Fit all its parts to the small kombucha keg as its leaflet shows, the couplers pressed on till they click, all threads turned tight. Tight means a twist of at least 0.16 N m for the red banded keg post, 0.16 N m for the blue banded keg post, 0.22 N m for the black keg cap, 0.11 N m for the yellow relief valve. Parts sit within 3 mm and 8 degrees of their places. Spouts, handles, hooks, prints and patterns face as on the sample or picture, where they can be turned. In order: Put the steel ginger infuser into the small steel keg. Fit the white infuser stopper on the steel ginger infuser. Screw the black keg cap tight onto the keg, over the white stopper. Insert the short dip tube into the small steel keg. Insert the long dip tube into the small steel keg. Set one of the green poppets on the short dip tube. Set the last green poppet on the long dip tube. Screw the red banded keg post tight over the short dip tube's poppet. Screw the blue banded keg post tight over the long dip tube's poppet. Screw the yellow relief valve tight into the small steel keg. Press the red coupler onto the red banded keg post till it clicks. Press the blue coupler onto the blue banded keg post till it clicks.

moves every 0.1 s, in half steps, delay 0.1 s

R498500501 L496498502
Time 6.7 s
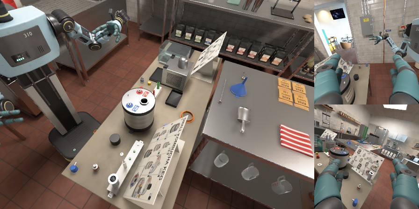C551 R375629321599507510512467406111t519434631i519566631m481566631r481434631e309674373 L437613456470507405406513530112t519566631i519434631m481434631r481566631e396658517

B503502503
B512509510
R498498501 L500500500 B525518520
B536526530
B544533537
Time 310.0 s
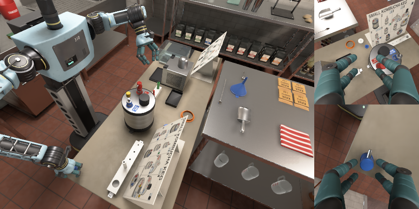C551 R405719309500600500600500506037t519474631i519527631m481527631r481473631e343618317 L499625426535582454421500438042t518529631i519471631m481471631r481529631e475607523

Rt500505500i500489500m500489500r500511500
Rt500499500i500501500m500496500r500505500
Rm500496500r500504500
Rt500508498i500490497m500492497r500508497
Rt500515495i500478492m500483492r500517492
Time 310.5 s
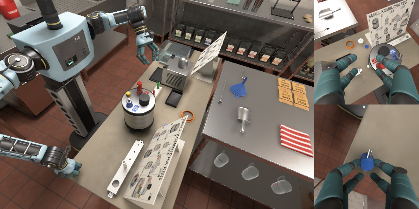C551 R405719309500600500600500506025t519480631i519522631m481516631r481485631e343618317 L499625426535582454421500438042t518529631i519471631m481471631r481529631e475607523

Rt500519492i500471487m500477487r500523487
Rm500482491r500518490
Rt500518492i500471487
Rt500517493
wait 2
R507466510500482500500
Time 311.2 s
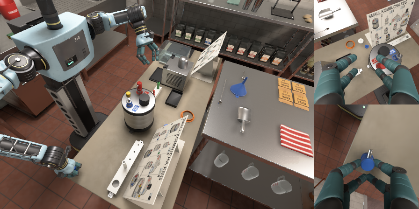C551 R405719309500600500600500506020t519483630i519520631m481506627r481495627e343618317 L499625426535582454421500438042t518529631i519471631m481471631r481529631e475607523

R517436523500462500500
R540412548500434500500
R560410572500418500500 L497500503
R578412592500406500500
R584418600500402500500
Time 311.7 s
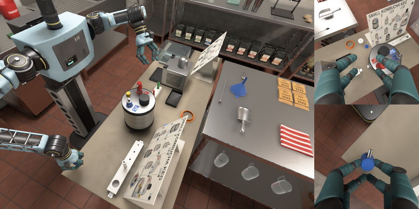C551 R412705317500600500590500543020t519483630i519520631m481506627r481495627e342617318 L499625426535582454421500438042t518529631i519471631m481471631r481529631e475607523

R585420602500402500500
R583422603502402499500
R580420602502402499500e593508488
R580420602502402499500e607502492
R580420602500402500500e616492497
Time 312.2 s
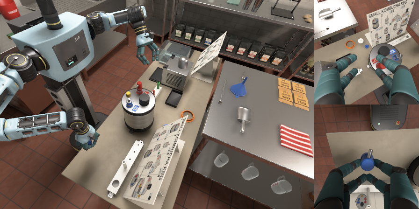C551 R430688339500600500539500592020t519483630i519520631m481506627r481495627e356619314 L499626426535582455421500438042t518529631i519471631m481471631r481529631e475607523

R580420602500402500500e619492504
R579418600500404500500 Le498492501
R578418598502404499500
R579416600502404499500
R578418601502402499500
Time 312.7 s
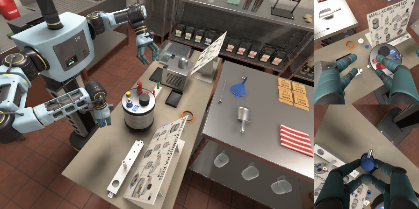C551 R448670360500600500467500595020t519483630i519520631m481506627r481495627e382617316 L499626426535582455421500438042t518529631i519471631m481471631r481529631e474606523

R578416601502402499500
R578418601501402497500
R578422601501404497500
R575430600501406497500e596460583
R560462582501422497500e573472572
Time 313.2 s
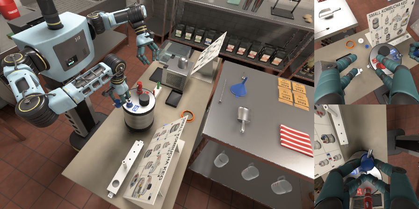C551 R465653382499600500413499549020t519483630i519520631m481506627r481495627e408611328 L499626426535582454421500438042t518529631i519471631m481471631r481529631e474606523

R544492561501440497500e549488554
R524512533501466497500e528508531
R510512513501484497500e514506516
Re504502505
hold
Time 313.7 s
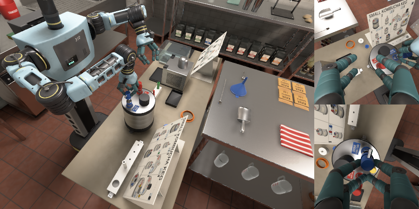C551 R473651392500600500401500516020t519483630i519520631m481506627r481495627e418608340 L499626426535582454421499438042t518529631i519471631m481471631r481529631e474606523

hold
R497498499500500500500
hold
hold
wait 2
R495500498
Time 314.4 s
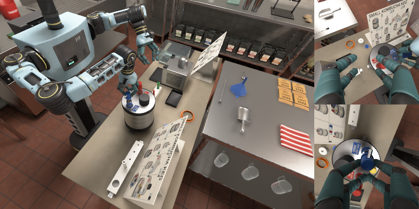C551 R473651392500600500401500516020t519483630i519520631m481506627r481495627e418608340 L499626426535582454421499438042t518529631i519471631m481471631r481529631e474606523

hold
R495500498
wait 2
R497500499
R499504498500504500500
R501510497500506500500
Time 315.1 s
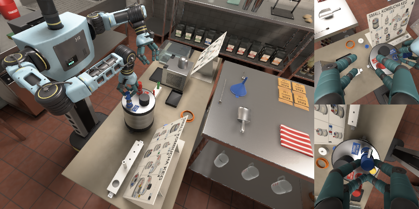C551 R473651392500600500401500516020t519483630i519520631m481506627r481495627e418608339 L499626426535582454421499438042t518529631i519471631m481471631r481529631e474606523

R500512500
R500512500499504498500
R497512499
R497512499
R497512499
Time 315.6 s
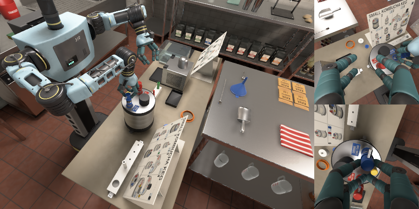C551 R473654392500600500402500519020t519483630i519520631m481506627r481495627e418609339 L499626426535582454421499438042t518529631i519471631m481471631r481529631e474606523

R497514499
R496514500
R496514500
R496512500
R497512497
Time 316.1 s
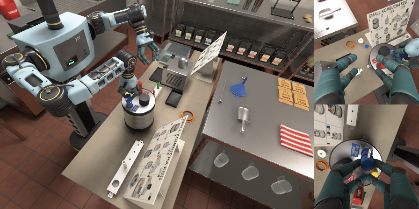C551 R474657392501600500402501519020t519483630i519520631m481506627r481495627e418611339 L499626426535582454421499438042t518529631i519471631m481471631r481529631e474606523

R497512497
R497516497
R497518497
R497522497
R497526497
